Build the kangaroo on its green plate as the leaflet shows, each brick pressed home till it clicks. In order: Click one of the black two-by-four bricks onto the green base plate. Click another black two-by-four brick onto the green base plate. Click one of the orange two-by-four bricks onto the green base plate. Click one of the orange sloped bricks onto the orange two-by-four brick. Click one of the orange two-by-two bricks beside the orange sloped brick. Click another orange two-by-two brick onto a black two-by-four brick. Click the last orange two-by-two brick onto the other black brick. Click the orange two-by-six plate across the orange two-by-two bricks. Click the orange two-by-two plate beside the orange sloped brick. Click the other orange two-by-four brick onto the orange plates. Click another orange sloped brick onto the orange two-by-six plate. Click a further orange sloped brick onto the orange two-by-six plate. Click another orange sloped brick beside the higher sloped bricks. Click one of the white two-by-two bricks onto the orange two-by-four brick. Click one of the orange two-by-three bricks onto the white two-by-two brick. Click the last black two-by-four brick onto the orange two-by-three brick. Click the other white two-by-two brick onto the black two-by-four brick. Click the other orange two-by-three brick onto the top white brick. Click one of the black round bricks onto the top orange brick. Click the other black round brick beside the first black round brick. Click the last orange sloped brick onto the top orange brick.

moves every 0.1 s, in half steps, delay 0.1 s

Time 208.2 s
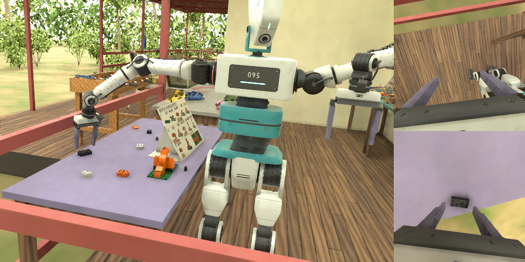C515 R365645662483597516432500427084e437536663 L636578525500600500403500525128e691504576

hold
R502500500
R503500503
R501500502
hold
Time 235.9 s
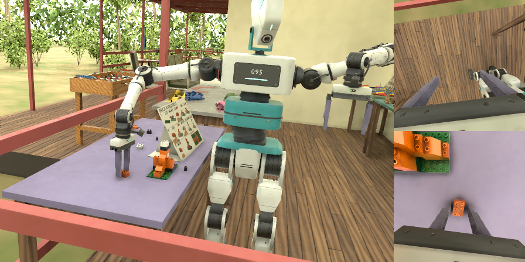C515 R426655602500600500464500407052e439550666 L646578559500600500403500523128e700504611

hold
R500500500500500500460
R500500500500500500460
R500500500500500500460
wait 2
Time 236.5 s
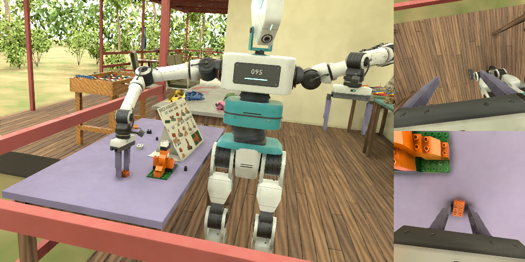C515 R426655602500600500464500407043e439550666 L646578559500600500403500523128e700504611

R500500500500500500467
hold
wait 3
R500478500
R500456498500504500500
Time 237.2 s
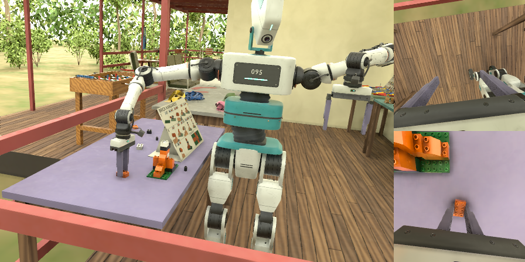C515 R426653602500600500464500407031e439549666 L646578559500600500403500523128e700504611

R509436482500526500500
R517426463500550498500
R522428452500564498500
R525436450500570500500
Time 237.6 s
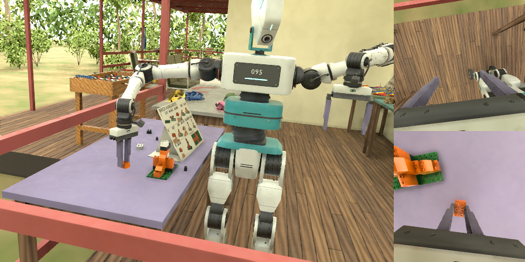C515 R429640596500600500441500419031e439546667 L646578559500600500403500523128e700504611

R525442450500572500500
R522444452500574500500e500502467
R522444452500574500500
R525442450500572500500
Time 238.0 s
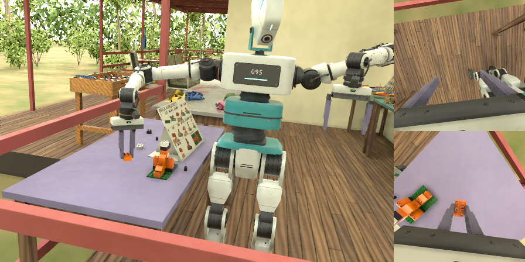C515 R434627586500600500408500462031e439547661 L646578559500600500403500523128e700504611

R525444450500570500500
R525444450500564500500
R521454458500548500500
R514466468500532500500
